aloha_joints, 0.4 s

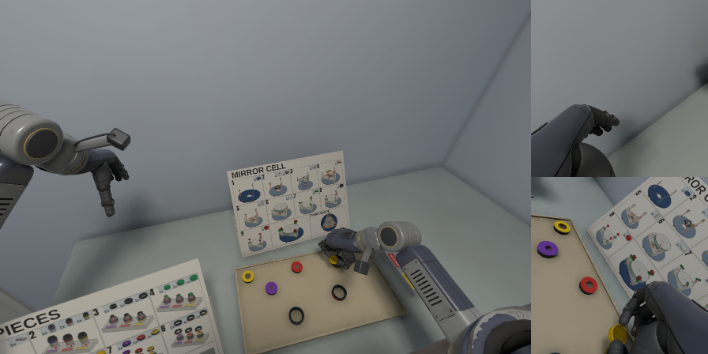R joints 90 40 -86 97 61 -66 -34, 445 -313 81, 0 0 -100, 85 53 0, 10, tips 18 28 106, 18 63 108, 7 44 68, -10 41 60, -21 40 55. L joints 39 77 -52 92 51 -98 34, 568 210 364, 0 0 -100, -100 0 0, 96, tips 15 12 123, 21 -106 124, 4 -106 125, -13 -107 122, -28 -104 102. Torso joints 684. Base. Camera 117 -21 716, 75 -19 -63, -24 -97 0
[0.674, 1.350, -0.908, 1.609, 0.883, -1.716, 0.595, 1.00, 0.015, 0.012, 0.123, 0.021, -0.106, 0.124, 0.004, -0.106, 0.125, -0.013, -0.107, 0.122, -0.028, -0.104, 0.102, 1.579, 0.706, -1.503, 1.688, 1.056, -1.150, -0.598, 0.10, 0.018, 0.028, 0.106, 0.018, 0.063, 0.108, 0.007, 0.044, 0.068, -0.010, 0.041, 0.060, -0.021, 0.040, 0.055, 0.684, 0.000, 0.000, 0.000]

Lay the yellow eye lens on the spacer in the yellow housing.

[0.675, 1.350, -0.908, 1.610, 0.883, -1.716, 0.595, 1.00, 0.015, 0.012, 0.123, 0.021, -0.106, 0.124, 0.004, -0.106, 0.125, -0.013, -0.107, 0.122, -0.028, -0.104, 0.102, 1.604, 0.822, -1.389, 1.464, 1.286, -1.184, -0.880, 0.08, 0.017, 0.029, 0.105, 0.019, 0.059, 0.107, 0.007, 0.044, 0.069, -0.010, 0.041, 0.060, -0.021, 0.040, 0.055, 0.684, 0.000, 0.000, 0.000]
